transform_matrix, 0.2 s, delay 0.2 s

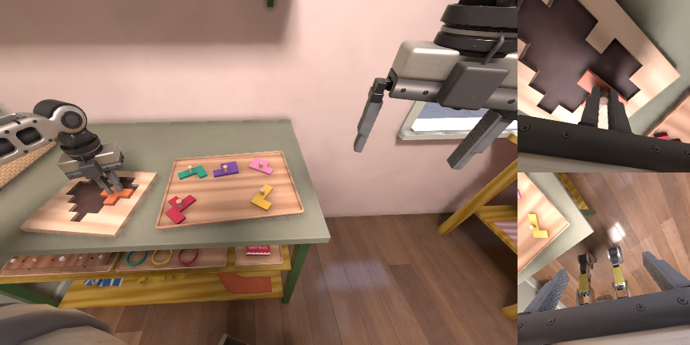R 391 -99 1093, 0 0 -100, 0 -100 0, 110. L 340 517 861, 0 0 -100, 67 -74 0, 13. Base. Camera 119 26 1251, 70 23 -68, 31 -95 0
right matrix: 1.000 -0.001 0.000 0.391 -0.001 -1.000 0.000 -0.099 0.000 0.000 -1.000 1.093; gripper: 0.110
left matrix: 0.744 0.668 0.002 0.340 0.668 -0.744 -0.001 0.517 0.001 0.002 -1.000 0.861; gripper: 0.013
base: 0.000 0.000 0.000

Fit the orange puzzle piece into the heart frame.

left matrix: 0.749 0.662 0.002 0.340 0.662 -0.749 -0.001 0.516 0.001 0.001 -1.000 0.854; gripper: 0.010
